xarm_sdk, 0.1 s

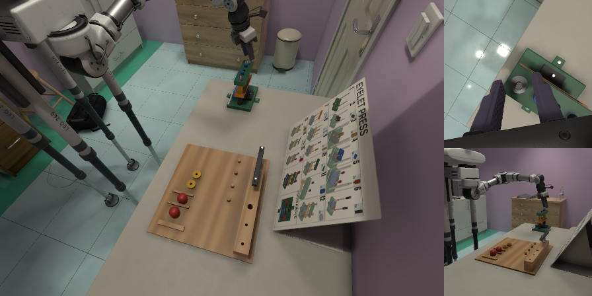R 730 308 181, 24 20 -95, 67 -74 1, 32. Base. Camera 851 -489 639, -19 56 -81, 97 26 -5
arm.set_servo_cartesian([730.1, 308.2, 181.3, 179.5, -18.0, 42.1])
arm.set_gripper_position(249)
base.move(0.0, 0.0, 0.0)

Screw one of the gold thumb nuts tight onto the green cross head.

arm.set_servo_cartesian([726.1, 280.3, 196.3, 179.7, -16.9, 43.1])
